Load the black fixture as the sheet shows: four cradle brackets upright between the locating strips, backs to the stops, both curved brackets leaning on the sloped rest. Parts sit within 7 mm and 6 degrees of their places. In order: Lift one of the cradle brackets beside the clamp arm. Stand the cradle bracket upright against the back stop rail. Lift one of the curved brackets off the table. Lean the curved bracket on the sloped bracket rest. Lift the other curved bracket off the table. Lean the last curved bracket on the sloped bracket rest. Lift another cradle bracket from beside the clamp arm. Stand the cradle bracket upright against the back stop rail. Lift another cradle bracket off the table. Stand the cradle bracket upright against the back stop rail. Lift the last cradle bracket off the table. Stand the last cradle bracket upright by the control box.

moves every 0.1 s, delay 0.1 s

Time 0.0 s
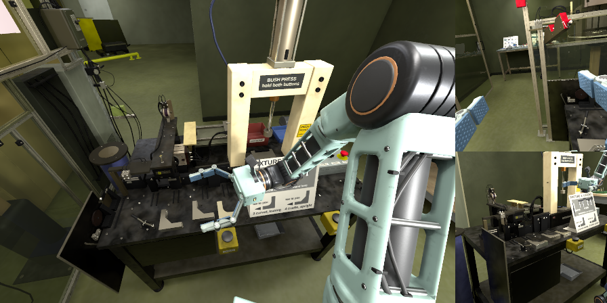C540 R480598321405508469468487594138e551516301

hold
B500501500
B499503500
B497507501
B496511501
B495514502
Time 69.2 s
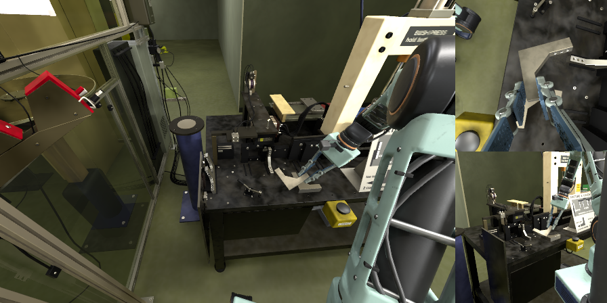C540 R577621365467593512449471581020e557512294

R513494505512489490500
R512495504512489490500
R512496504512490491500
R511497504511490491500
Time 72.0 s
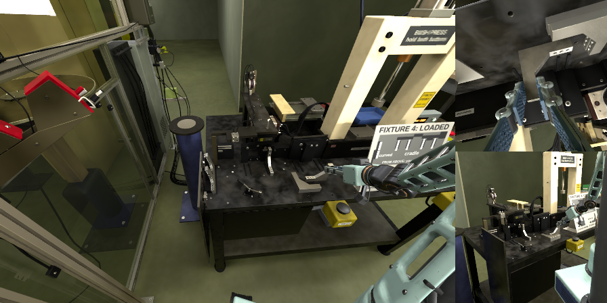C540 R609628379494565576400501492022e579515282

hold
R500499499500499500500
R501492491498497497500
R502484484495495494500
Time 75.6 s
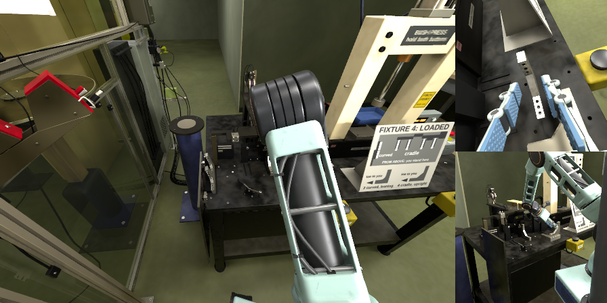C540 R595629383576565507507502400038e521528313

hold
hold
R509508500
R518516500
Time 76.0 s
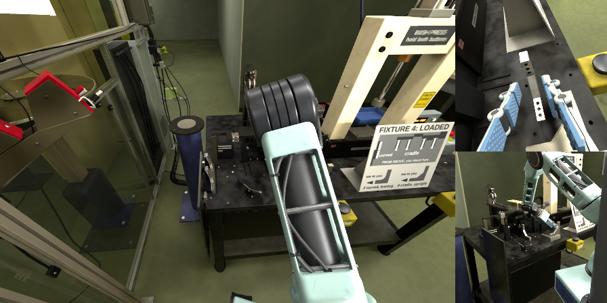C540 R595629383577564507508501400038e520530315

R520517500
R514512501
R507506501
hold
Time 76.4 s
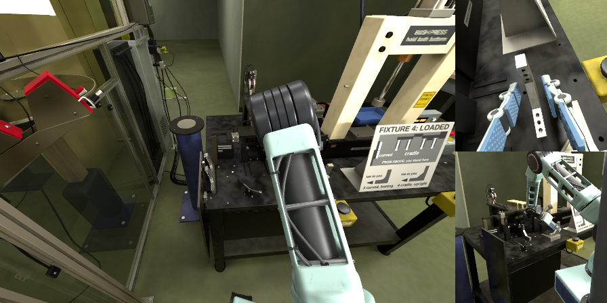C540 R602635383577564507508501400038e522533318

R500500500
R500500499500500500463
hold
hold
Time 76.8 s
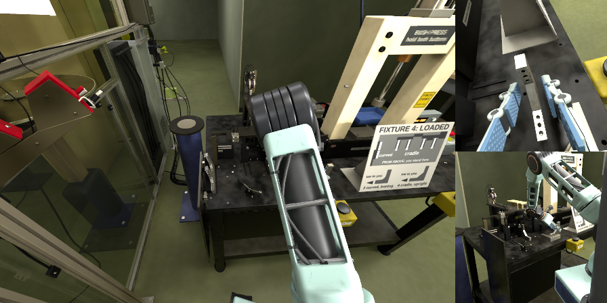C540 R603636383577564507508501400037e522533318

hold
hold
hold
R500498500501501501500
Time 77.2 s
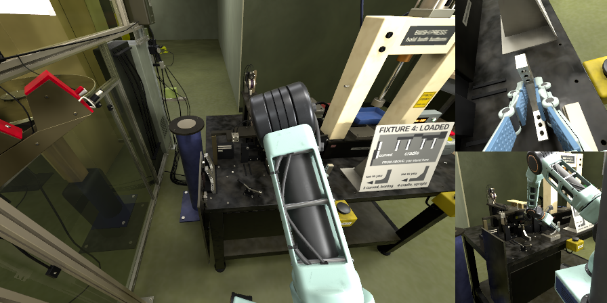C540 R603636383577564507508501400014e522533318

R498488500504504504500
R494478501507508508500
R487479500509510511500
R480485500510511512500
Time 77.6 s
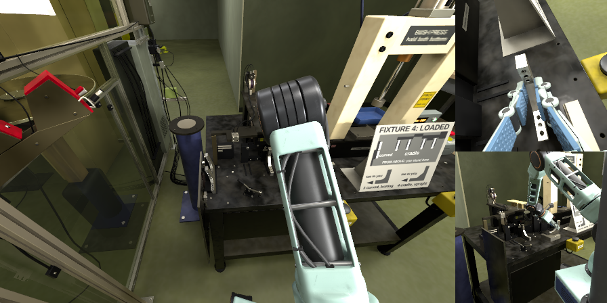C540 R602631383573568506502507400013e525529315

R476489501510511512500
R474491502510511512500
R474493502509511512500
R473493501509511512500
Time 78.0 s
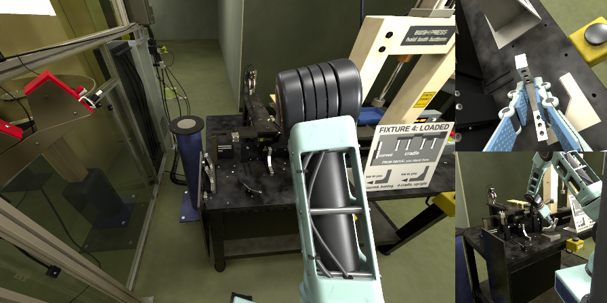C540 R592626384561579507484521404013e529522309

R472494501510511512500
R472496502510511512500
R473497503510510512500
R473497502510511512500
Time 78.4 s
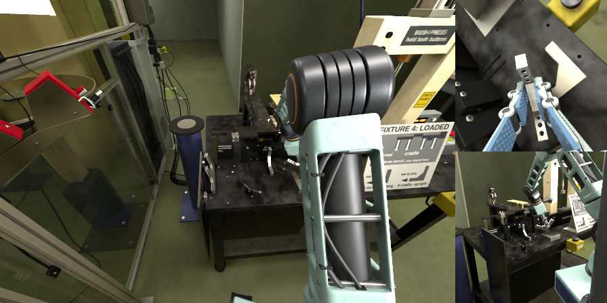C540 R580624384547588510464530412013e531518304

R473498502510511512500
R473499503509511512500
R473500503509510512500
R474500503510511512500
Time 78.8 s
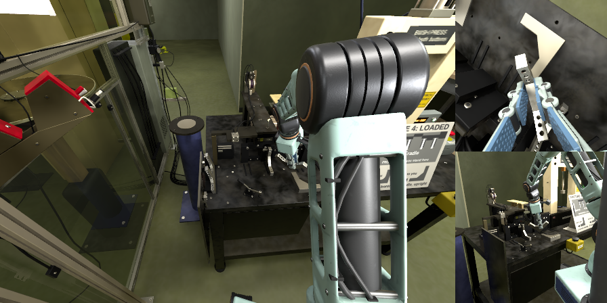C540 R567623386531593518442534426013e532513298

R474501503510511512500
R473502503510510512500
R472503503510511512500
R472503503510511512500
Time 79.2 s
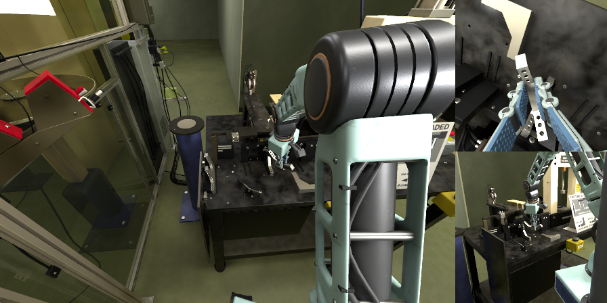C540 R557624387520594527428533439013e533511294

R472504503510510512500
R473505503510510512500
R472506502510511512500
R472507502509511512500
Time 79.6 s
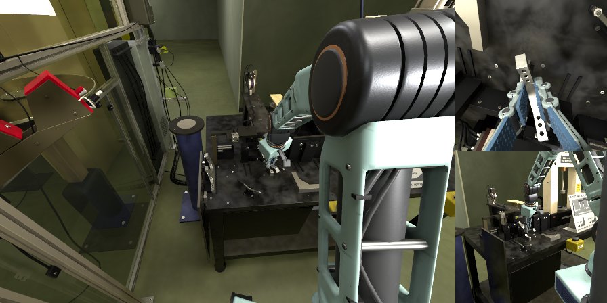C540 R545626388509591540414527457013e533509291

R472508502509511512500
R473509503510510512500
R475509504510510512500
R479510506510511512500
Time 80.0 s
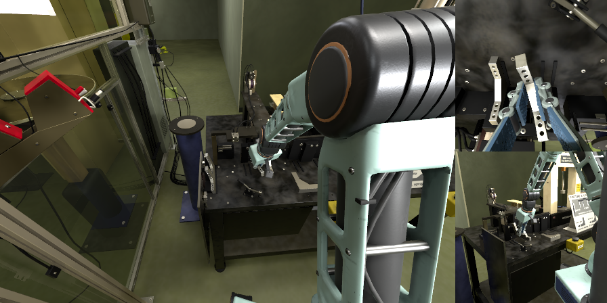C540 R531631390499584554404513477013e532509291

R485511510509510511500
R492512512508508509500
R497507509505504506500
hold
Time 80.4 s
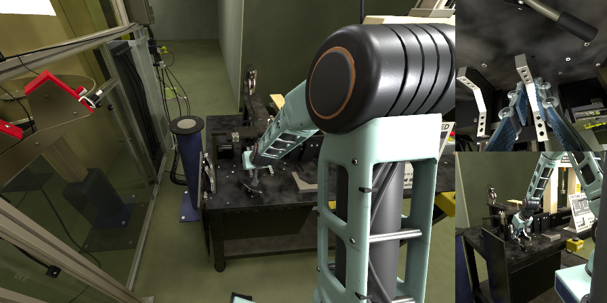C540 R526635394496577563400502491013e535512296

hold
hold
R500502503
R500504507499501500500
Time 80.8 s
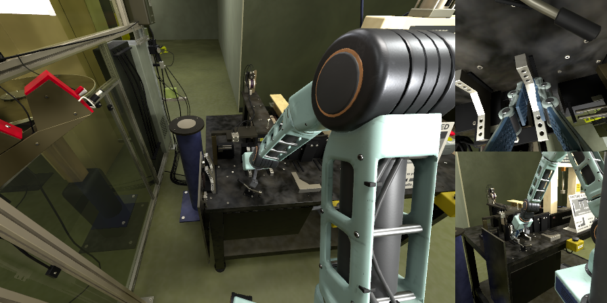C540 R525636395495576565400500492013e537512297

R500506507
R499507505
R500508502
R500508503
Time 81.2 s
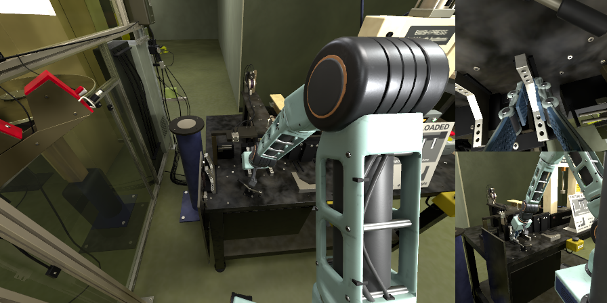C540 R525638397495577564400500493013e536515300

R500505504
R499502504
R499500502
hold
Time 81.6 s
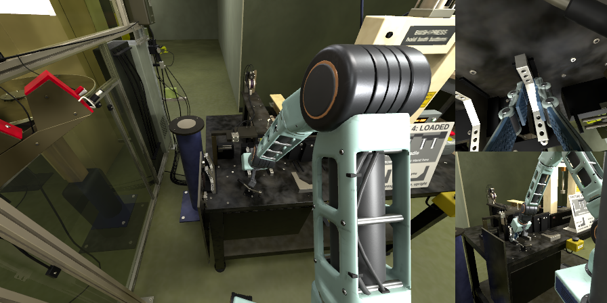C540 R525641399495577564400500493013e536516302

R500500501
hold
R500500501500500500510
hold
hold
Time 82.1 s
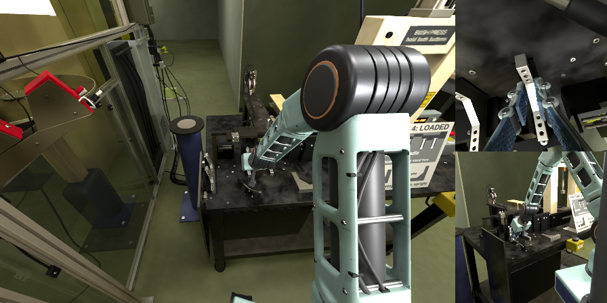C540 R525640399495576565400500493017e537516303

hold
R500498498499500500500
R501488489498500500500
R504476480496500499500
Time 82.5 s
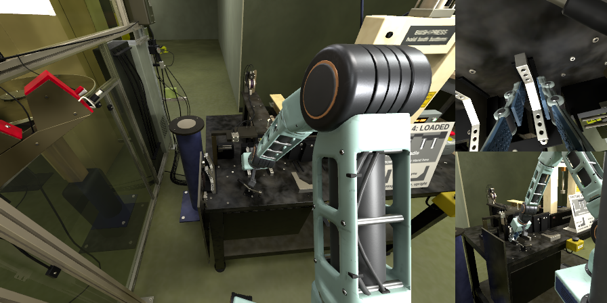C540 R525640398495577564400500493024e536516302

R513469479491500499500
R521470483485500499517
R529475491482500499500
R532481497481500498500
